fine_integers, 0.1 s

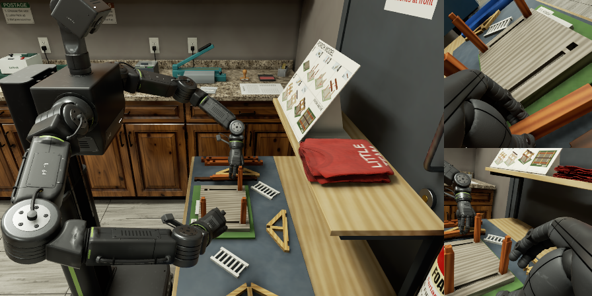R 445 -283 209, -14 63 -76, 76 56 33, 34, tips 13 16 105, 20 62 105, 5 63 105, -8 34 56, -18 33 50. L 524 160 61, -10 -4 -99, -4 100 -4, 13, tips 11 -26 104, 17 -51 107, 5 -53 106, -8 -34 55, -18 -33 50. Base. Camera 481 -918 812, 0 87 -50, 100 0 0
44496,-28267,20860,-10498,-23954,-7785,3386,1260,1616,10469,1992,6232,10507,537,6293,10516,-802,3357,5583,-1814,3266,4983,52394,15978,6094,653,-30400,613,1340,1143,-2628,10431,1697,-5111,10664,452,-5345,10591,-810,-3373,5532,-1801,-3275,5016,0,0,0

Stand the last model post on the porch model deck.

44491,-28274,20856,-10497,-23954,-7789,3369,1251,1638,10468,1928,6264,10503,531,6349,10519,-807,3365,5524,-1766,3327,5042,52398,15924,6126,658,-30394,616,0,1657,-4655,9748,1658,-3924,10272,312,-5154,10464,-811,-3367,5564,-1781,-3276,5047,-3,-4,2
